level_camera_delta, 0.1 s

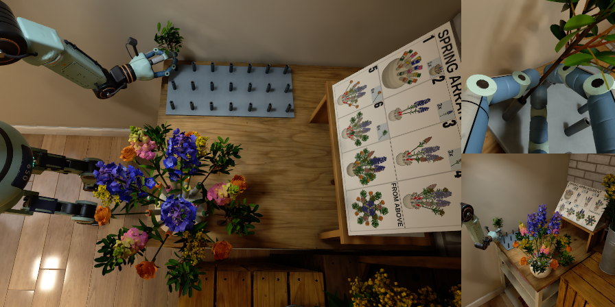R -164 866 645, 82 15 55, 56 -3 -83, 9, tips 0 -7 144, 13 8 147, -13 8 147. Base. Camera 955, 4 95 32, 100 -4 0

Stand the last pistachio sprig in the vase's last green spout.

R501500501500500500491t500508496i501495499m501493498
